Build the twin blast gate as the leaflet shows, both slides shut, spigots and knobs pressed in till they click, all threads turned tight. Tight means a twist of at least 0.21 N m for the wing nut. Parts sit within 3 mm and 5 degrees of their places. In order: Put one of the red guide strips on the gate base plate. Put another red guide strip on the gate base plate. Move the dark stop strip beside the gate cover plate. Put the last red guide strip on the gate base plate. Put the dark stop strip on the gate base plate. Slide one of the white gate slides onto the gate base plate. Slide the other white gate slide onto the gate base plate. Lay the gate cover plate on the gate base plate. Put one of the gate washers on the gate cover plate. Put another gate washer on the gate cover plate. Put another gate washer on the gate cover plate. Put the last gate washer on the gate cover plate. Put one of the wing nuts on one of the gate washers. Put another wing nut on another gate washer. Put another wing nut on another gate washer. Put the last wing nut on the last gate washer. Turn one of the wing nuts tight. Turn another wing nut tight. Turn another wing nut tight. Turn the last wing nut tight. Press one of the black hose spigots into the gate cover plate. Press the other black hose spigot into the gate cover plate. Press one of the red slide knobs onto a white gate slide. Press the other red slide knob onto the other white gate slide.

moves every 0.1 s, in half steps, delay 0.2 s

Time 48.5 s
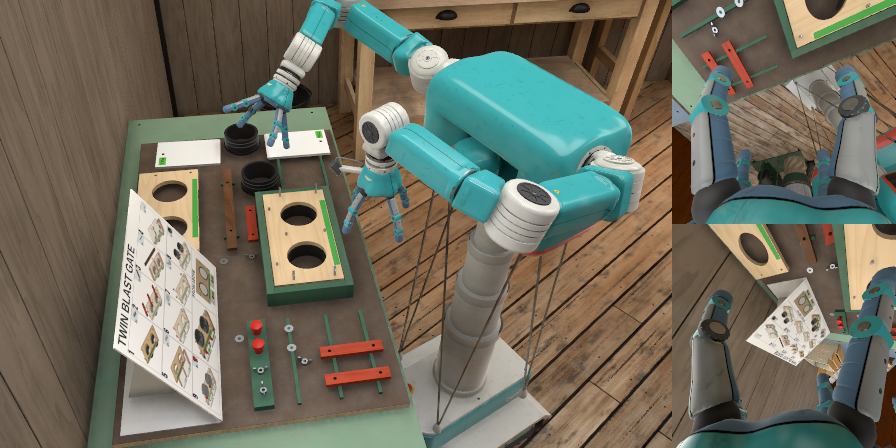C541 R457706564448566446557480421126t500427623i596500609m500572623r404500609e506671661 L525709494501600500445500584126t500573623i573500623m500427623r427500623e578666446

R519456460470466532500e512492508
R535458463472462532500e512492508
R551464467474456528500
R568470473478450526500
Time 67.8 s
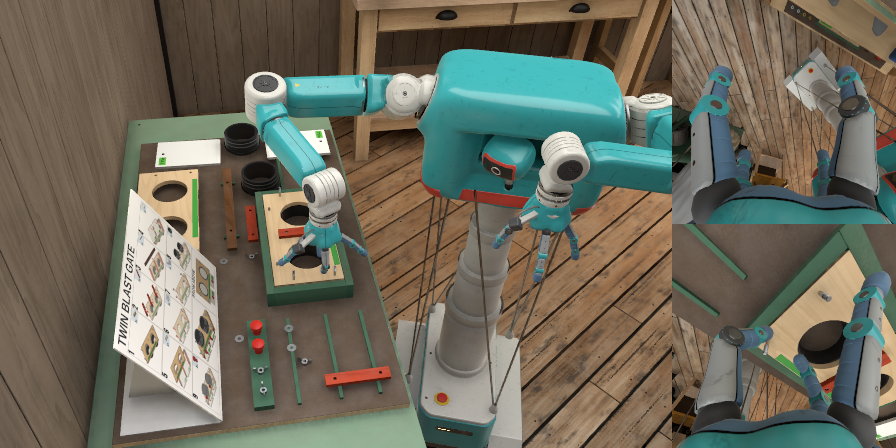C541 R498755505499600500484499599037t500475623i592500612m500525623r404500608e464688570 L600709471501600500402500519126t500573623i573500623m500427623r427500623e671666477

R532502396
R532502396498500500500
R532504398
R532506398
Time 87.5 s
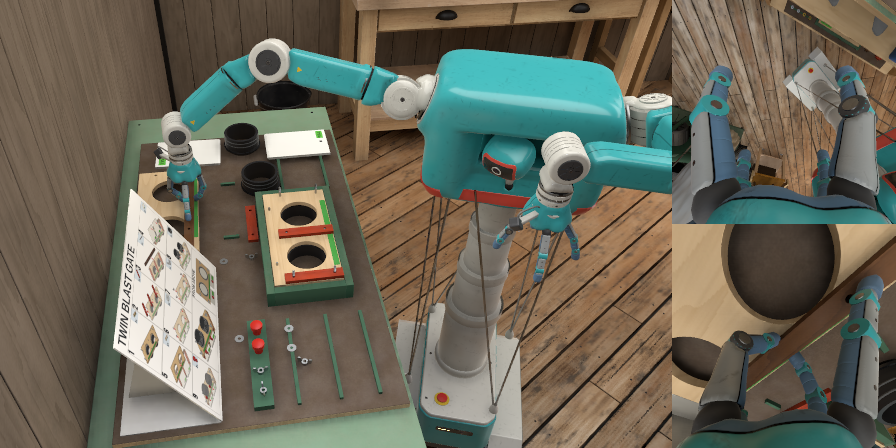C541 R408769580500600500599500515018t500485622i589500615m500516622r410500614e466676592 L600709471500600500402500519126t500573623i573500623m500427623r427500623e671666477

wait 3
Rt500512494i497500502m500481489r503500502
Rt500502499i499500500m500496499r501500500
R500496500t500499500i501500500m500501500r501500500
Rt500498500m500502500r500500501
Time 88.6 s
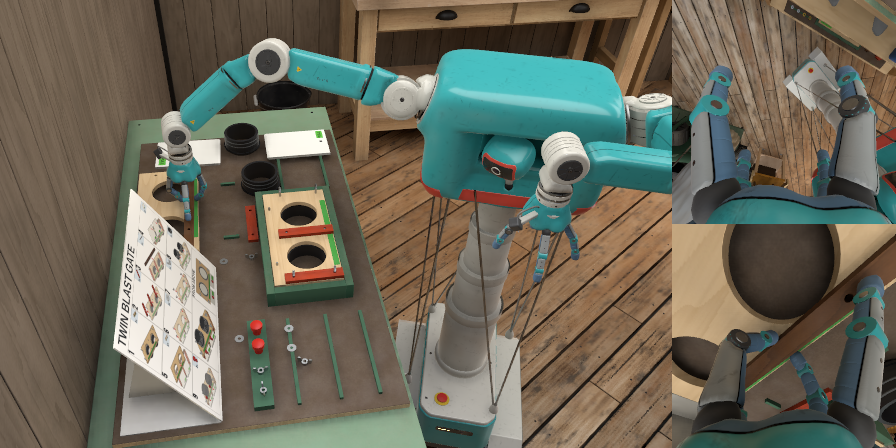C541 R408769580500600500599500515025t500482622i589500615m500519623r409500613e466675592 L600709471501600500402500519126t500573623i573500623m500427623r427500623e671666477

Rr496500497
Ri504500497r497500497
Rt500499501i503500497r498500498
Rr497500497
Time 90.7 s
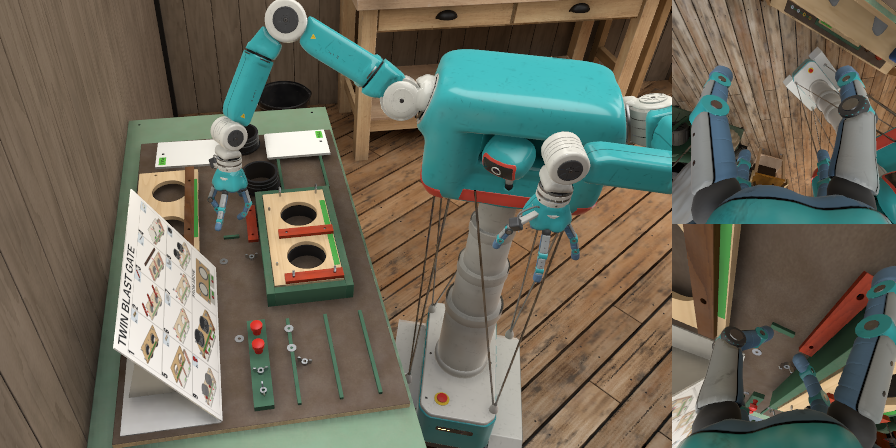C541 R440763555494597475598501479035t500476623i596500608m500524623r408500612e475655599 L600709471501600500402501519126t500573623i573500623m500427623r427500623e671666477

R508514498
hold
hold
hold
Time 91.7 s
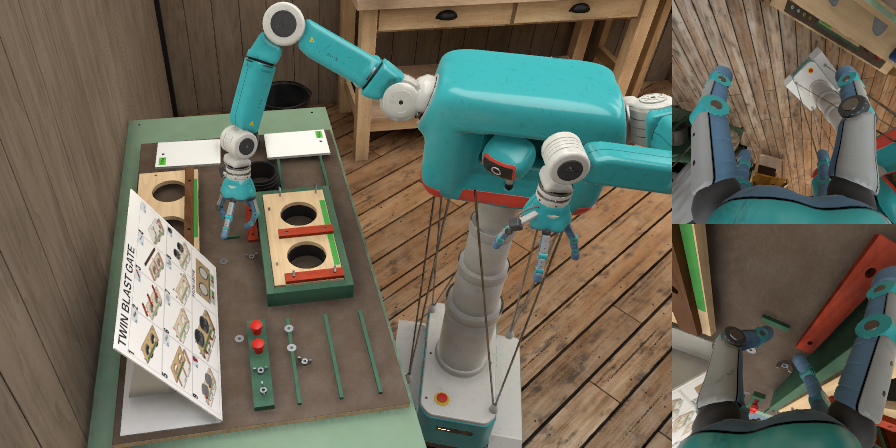C541 R443767552493596472597500476035t500476623i596500608m500524623r408500612e474656597 L600709471501600500402500519126t500573623i573500623m500427623r427500623e671666477

R500510500
R500508500
R500508502
R500508502
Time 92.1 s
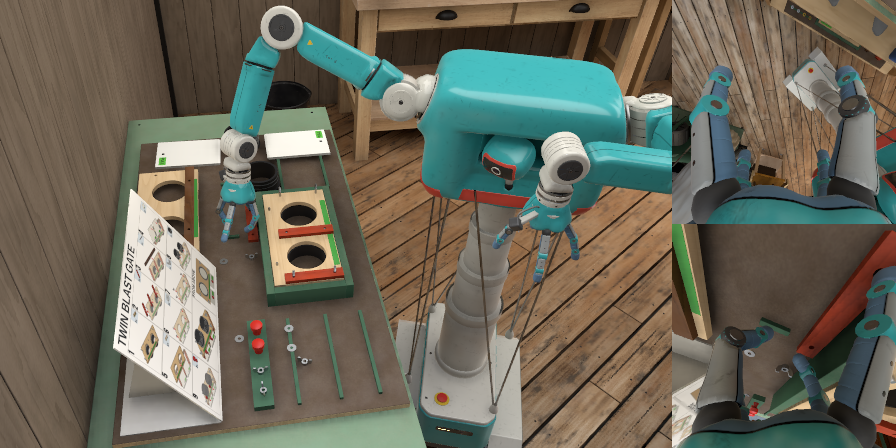C541 R443769552493596472597500476035t500476623i596500608m500524623r408500612e473658597 L600709471501600500402500519126t500573623i573500623m500427623r427500623e671666477

R500506502
R500498502
R502496502i499500501
Ri499500501
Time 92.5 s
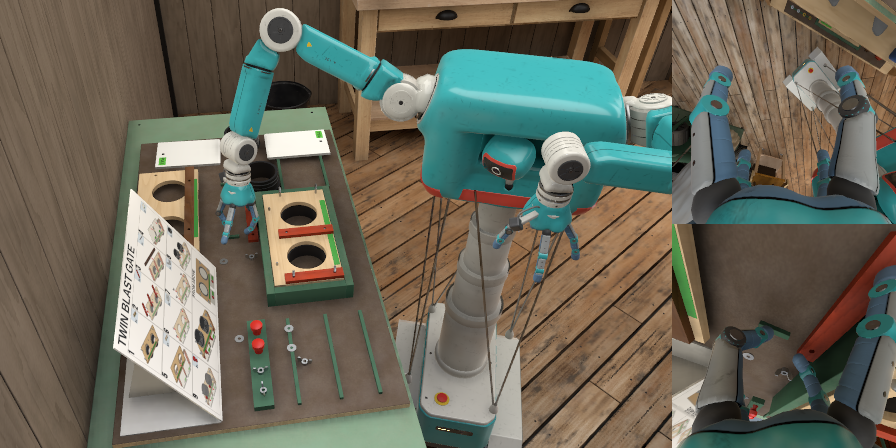C541 R443771552493596472597500476035t500476623i597500608m500524623r408500612e473659596 L600709471500600500402500519126t500573623i573500623m500427623r427500623e671666477

Ri499500501
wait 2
R500500500
R500502500
R498502500
R494502502
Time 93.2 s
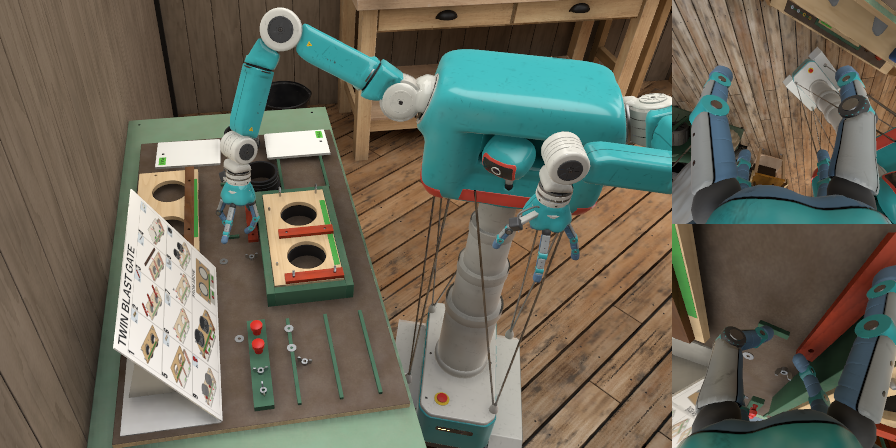C541 R443770552493596472597500476035t500476623i597500608m500524623r408500612e473659596 L600709471501600500402500519126t500573623i573500623m500427623r427500623e671666477

R490502502i498500502
R488500504
R486500504
R484500504i497500503
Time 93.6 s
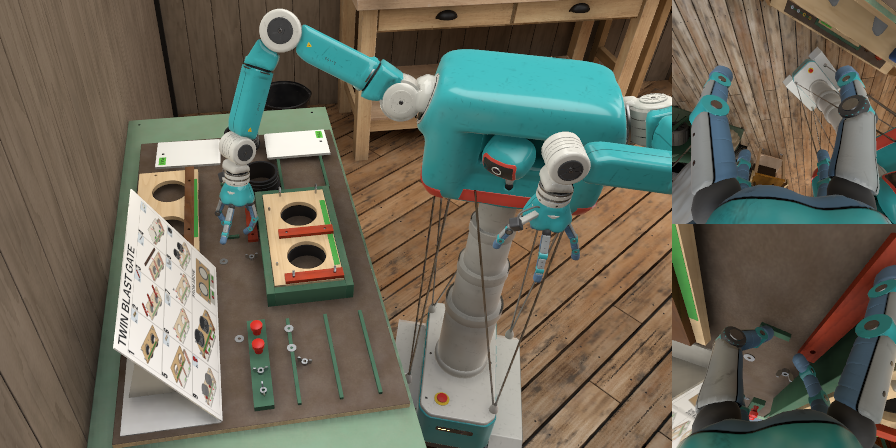C541 R442771552493596473597500475035t500476623i597500607m500524623r408500612e472660596 L600709471500600500402500519126t500573623i573500623m500427623r427500623e671666477

R482500504
R482500504
R484500504i498500502
R486500504
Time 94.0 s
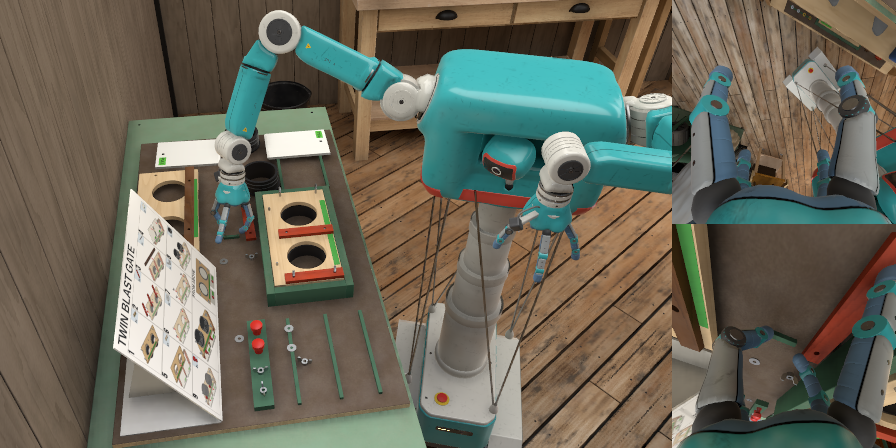C541 R439771553493596473597500475035t500476623i598500607m500524623r408500612e472661597 L600709471500600500402500519126t500573623i573500623m500427623r427500623e671666477

R486500506
R488500504
hold
hold
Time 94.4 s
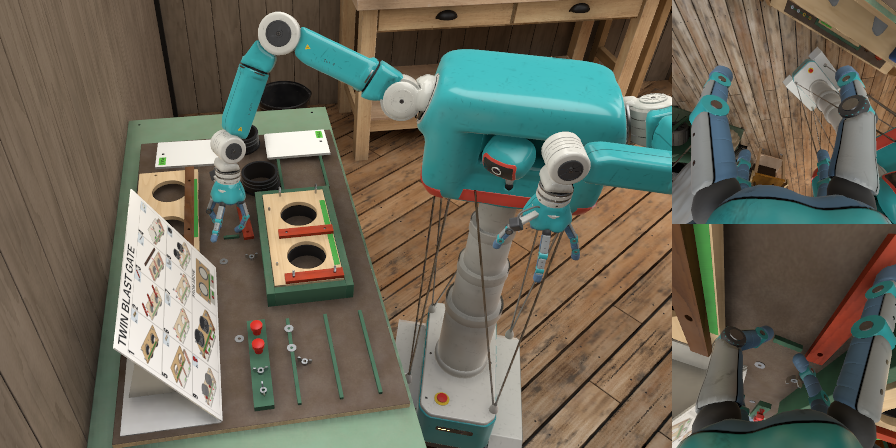C541 R436771554493596473597500475035t500476623i597500607m500524623r408500612e472662597 L600709471500600500402500519126t500573623i573500623m500427623r427500623e671666477

hold
R494500502
R488500506
R484500508
R484500508
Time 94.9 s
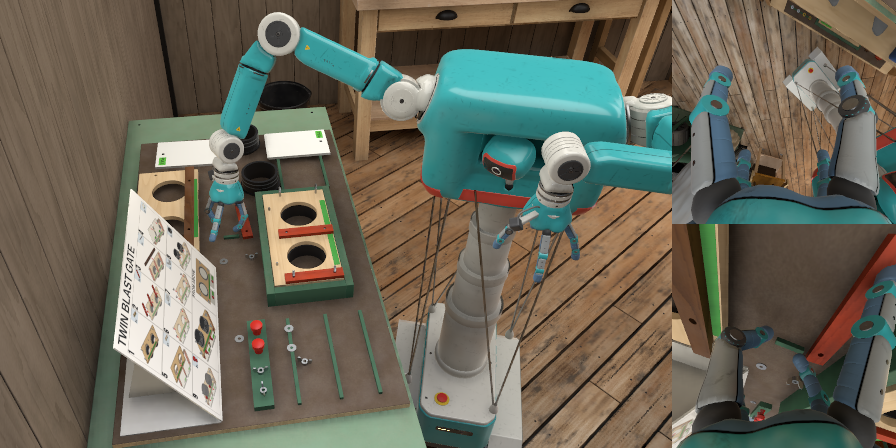C541 R435771554493596473597500475035t500476623i598500607m500524623r408500612e471662597 L600709471500600500402500519126t500573623i573500623m500427623r427500623e671666477

R482500510
R480500514
R482500516
R482500516
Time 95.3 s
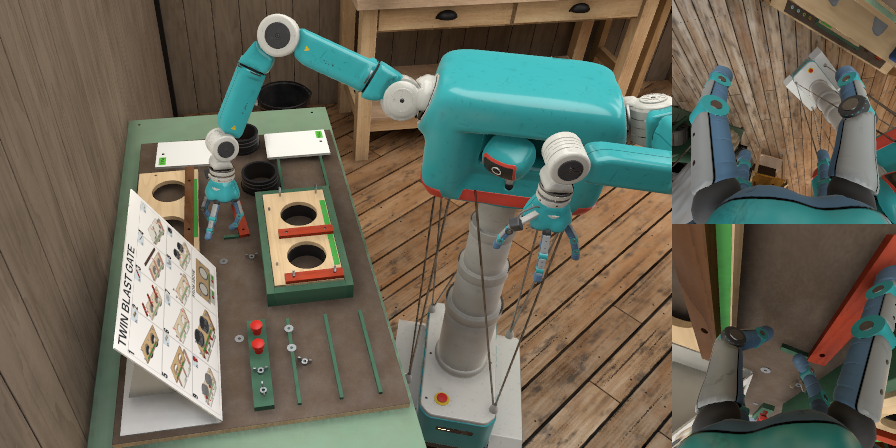C541 R432771556493596473597500475035t500476623i598500607m500524623r408500612e471663597 L600709471500600500402500519126t500573623i573500623m500427623r427500623e671666477

R484500516
R486500514i498500501
R488500512
R490500512i497500502
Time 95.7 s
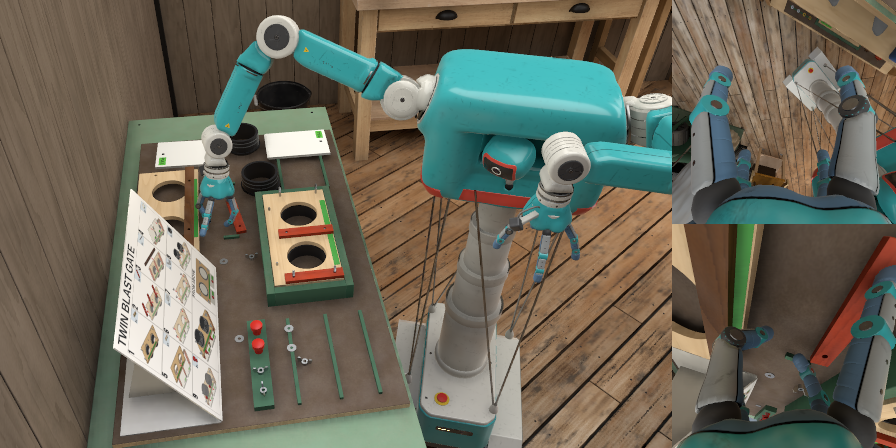C541 R429771559493596473597500475035t500476623i597500608m500524623r408500612e471663597 L600709471500600500402500519126t500573623i573500623m500427623r427500623e671666477

R492500510i496500503
R492500510i498500501
hold
Ri499500500
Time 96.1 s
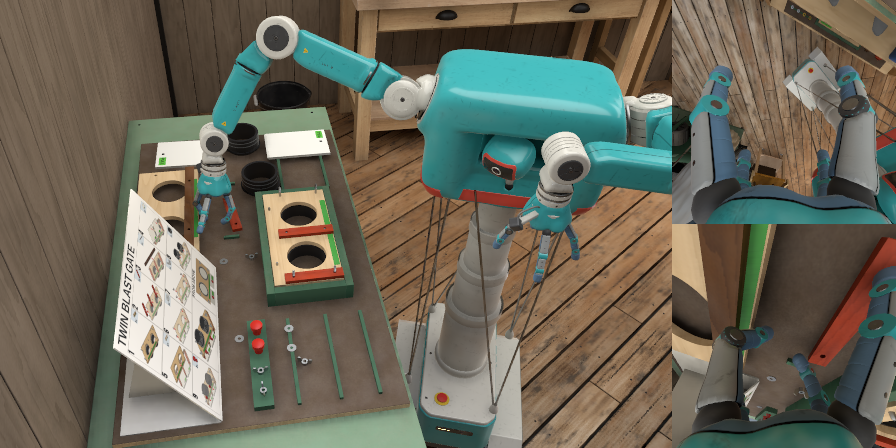C541 R427771562493596473597500475035t500476623i596500608m500524623r408500612e471664597 L600709471500600500402500519126t500573623i573500623m500427623r427500623e671666477

Ri501500500
hold
R498500500t500499500m500501500
R502486504500494502500i497500502
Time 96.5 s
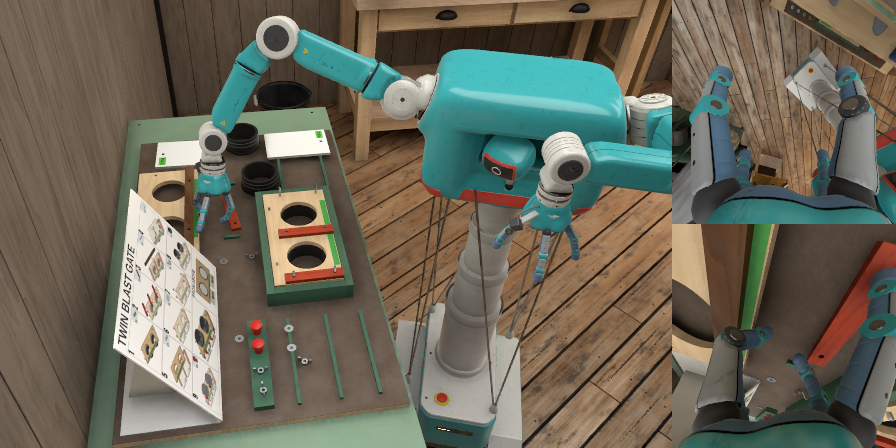C541 R426770562493596473597500475035t500476623i595500609m500524623r408500612e471664597 L600709471500600500402500519126t500573623i573500623m500427623r427500623e671666477

R506474512504488500500i497500503
R516476524512472498500i499500501
R525486536520454498500i502500499
R529494540524448500500
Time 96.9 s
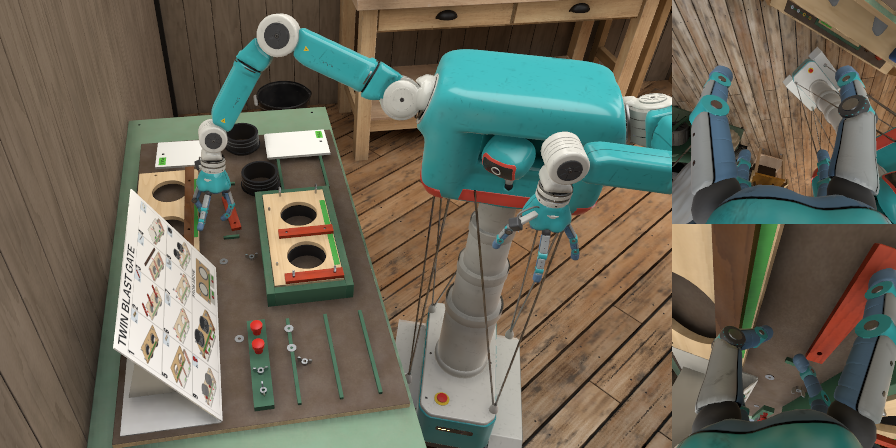C541 R427768563494596474598500479037t500475623i594500610m500525623r408500612e472662598 L600709471501600500402501519126t500573623i573500623m500427623r427500623e671666477

R527498540524452502500i502500498
R524498532520460502500
R518500526516468502500
R512504516510480502500i502500498
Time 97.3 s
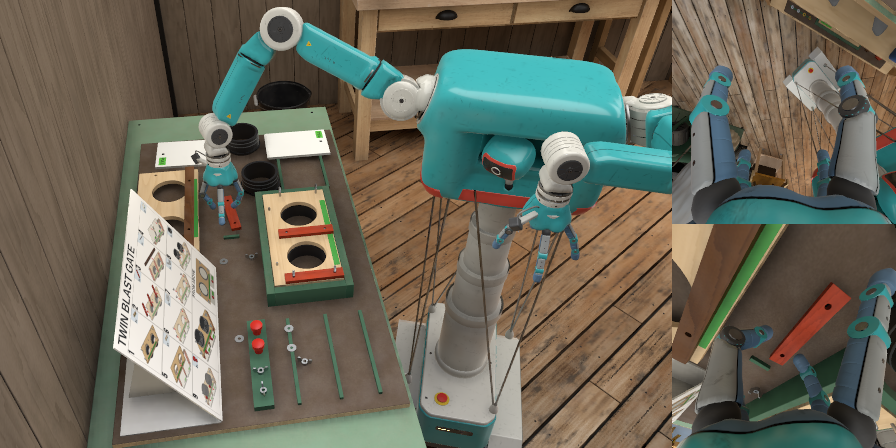C541 R433767571500599490599501514037t500475623i595500610m500525623r408500612e473659598 L600709471501600500402501519126t500573623i573500623m500427623r427500623e671666477

R508508508506490502500
R502506504i503500497
hold
hold
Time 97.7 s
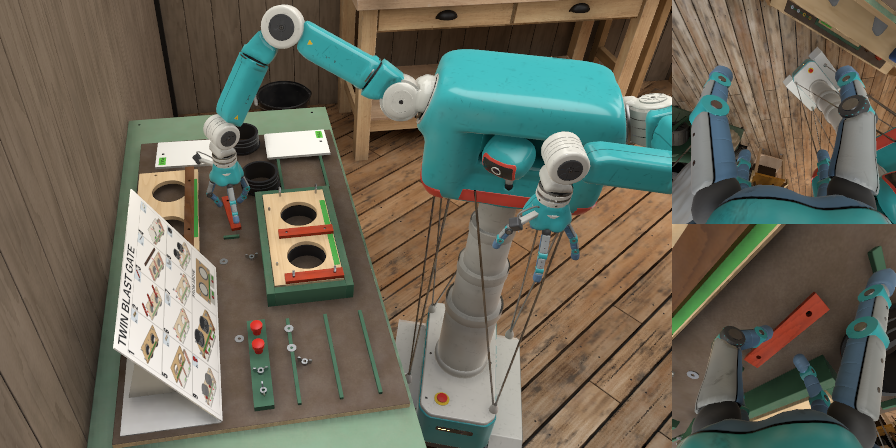C541 R435768575499600499595501530037t500475623i594500610m500525623r408500612e474658598 L600709471501600500402500519126t500573623i573500623m500427623r427500623e671666477

hold
R502504500
R500512500
R500518502
R500520502
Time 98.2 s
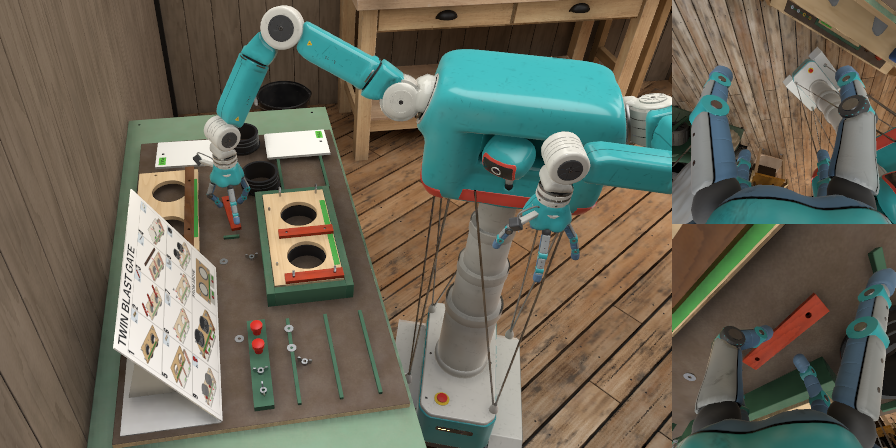C541 R436769575499600499595501530037t500475623i594500610m500525623r408500612e473658598 L600709471501600500402500519126t500573623i573500623m500427623r427500623e671666477

R500518500
R500514500
R502510500500500498500
R502506502
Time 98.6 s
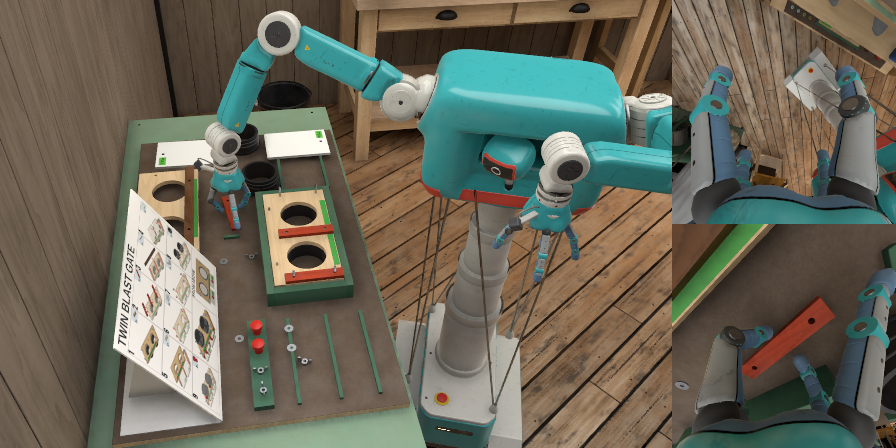C541 R435773575499600499595501530037t500475623i594500610m500525623r408500612e472661597 L600709471501600500402500519126t500573623i573500623m500427623r427500623e671666477

R500502502
hold
hold
Rt500505500i502500498m500495500
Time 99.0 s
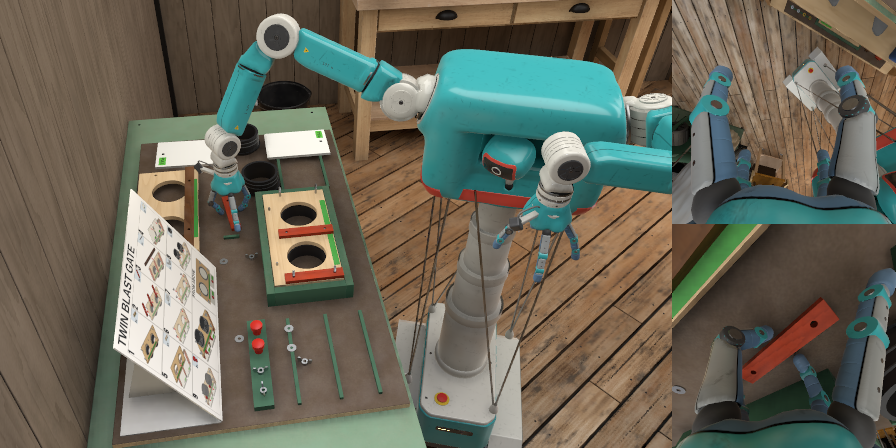C541 R435775575499600499595501530036t500475623i594500610m500525623r408500612e471663596 L600709471500600500402500519126t500573623i573500623m500427623r427500623e671666477

hold
hold
Rt500506500m500495500
R504500502m500495500
Rt500507499m500495500
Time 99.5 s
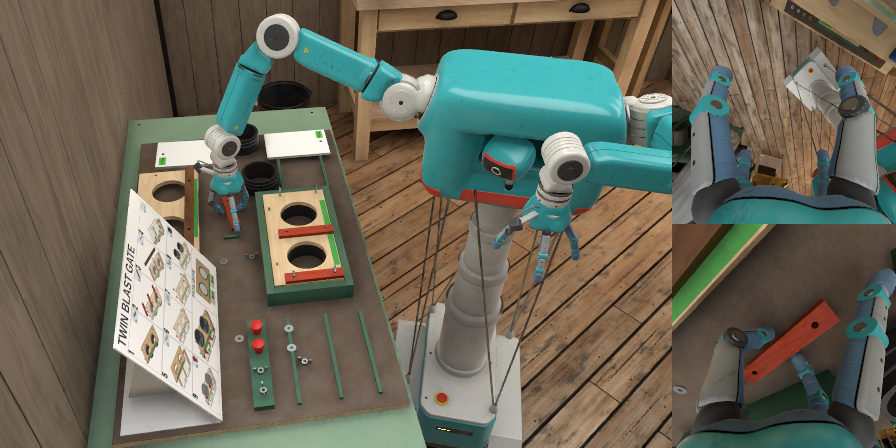C541 R435775575499600499595501530030t500477624i594500611m500521623r408500612e471662596 L600709471501600500402500519126t500573623i573500623m500427623r427500623e671666477

Rt500507499m500495500
Rt500504499m500499500
Rt500505497i501500499m500494497r497500497
Rt500508496i499500501m500489495r499500500
Ri496500503m500490495r502500502
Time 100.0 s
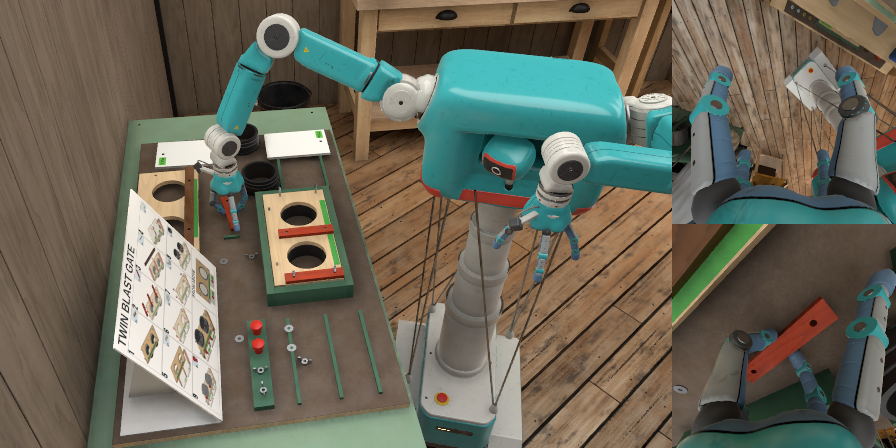C541 R435775575499600499595501530024t500481624i594500611m500518624r408500612e471662596 L600709471501600500402500519126t500573623i573500623m500427623r427500623e671666477

Rt500508497i495500504r504500503
Ri495500504r505500504
Ri495500504
Rr504500502
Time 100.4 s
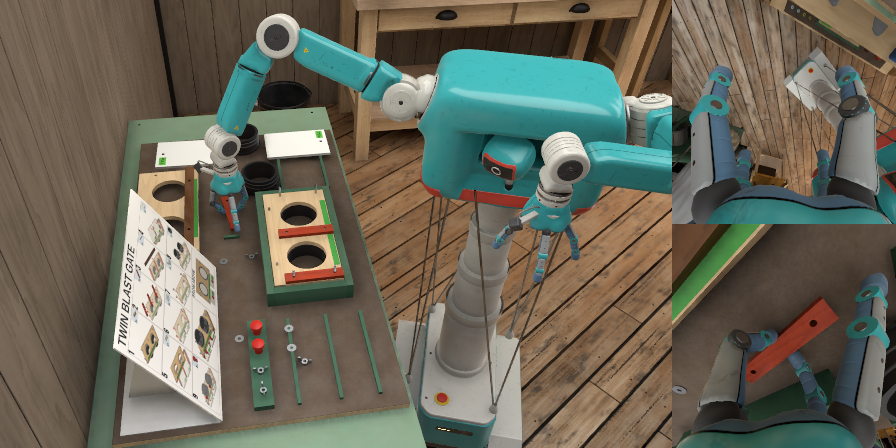C541 R435775575499600499595501530022t500481624i590500614m500516623r410500614e471662596 L600709471501600500402500519126t500573623i573500623m500427623r427500623e671666477

R500490502500500500500
R502476502
R506454504500496500500r505500503
R514438504500490500500
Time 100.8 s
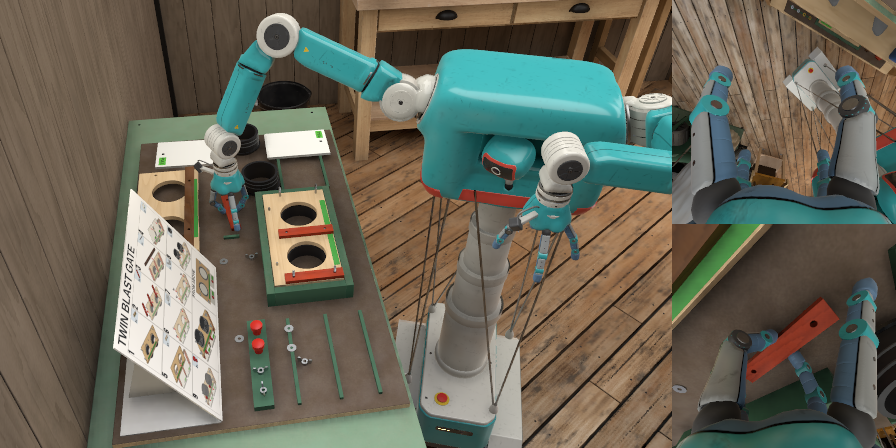C541 R435774575499600499595501530022t500482624i586500617m500516623r415500617e471662597 L600709471501600500402501519126t500573623i573500623m500427623r427500623e671666477

R530428504500472500500r506500503
R554426507500448498500
R576438509500428498500
R590454511500414500500r502500501
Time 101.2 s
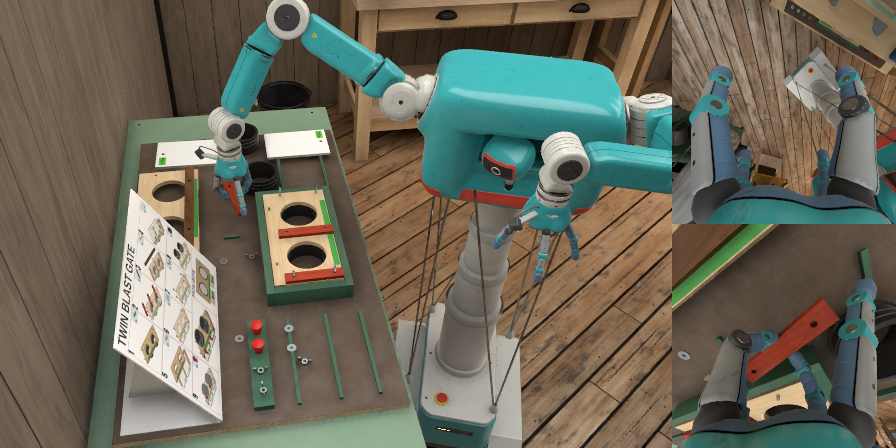C541 R440761576499600499590501544022t500482623i585500617m500517623r421500620e477652599 L600709471501600500402501519126t500573623i573500623m500427623r427500623e671666477

R594470511500410500500
R592482511500412498500e544468527
R584490511500422498500e534478523
R574496509500430498500
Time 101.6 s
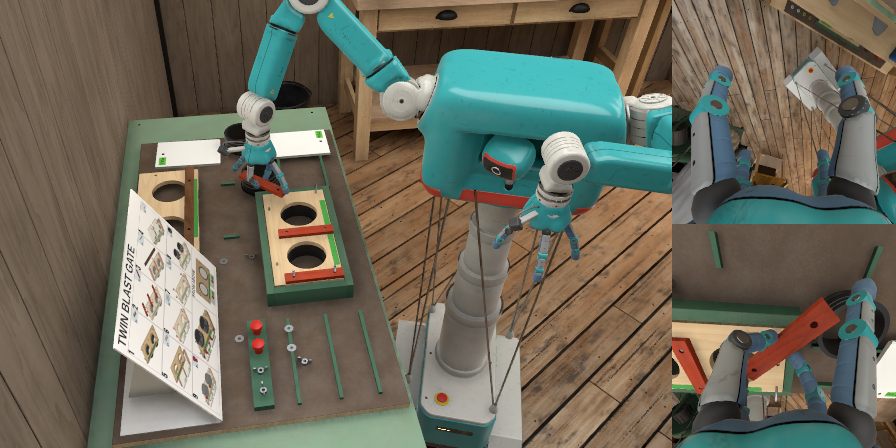C541 R459753578499600500547501588022t500482623i585500617m500517623r423500621e488640604 L600709471501600500402501519126t500573623i573500623m500427623r427500623e671666477

R562498509500442498500
R550502507500452498500
R536504505500466500500
R522508504500480500500
